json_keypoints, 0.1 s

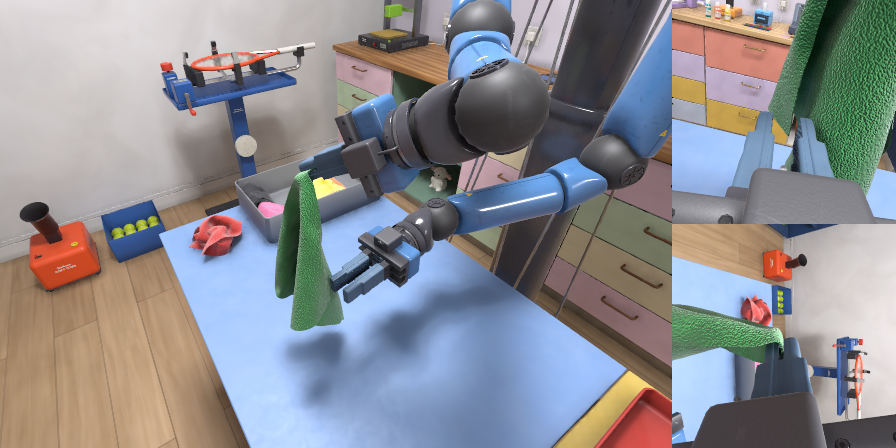R 651 45 381, 41 -78 -47, 14 -45 88, 2. L 636 83 185, 99 11 -7, 11 -99 0, 19. Base. Camera 850 402 607, -42 -66 -62, -83 56 -3
{"right": {"points": [601.9, 139.1, 437.2, 649.8, 50.3, 371.3, 653.0, 40.4, 390.6]}, "left": {"points": [517.1, 70.2, 193.2, 638.3, 63.8, 185.3, 634.0, 103.0, 185.2]}, "base": [0.0, 0.0, 0.000]}

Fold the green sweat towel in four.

{"right": {"points": [601.8, 138.8, 437.4, 649.9, 49.6, 372.3, 652.7, 40.5, 390.0]}, "left": {"points": [517.6, 79.4, 194.0, 638.1, 65.7, 185.1, 636.2, 105.0, 184.9]}, "base": [0.0, -0.1, 0.000]}
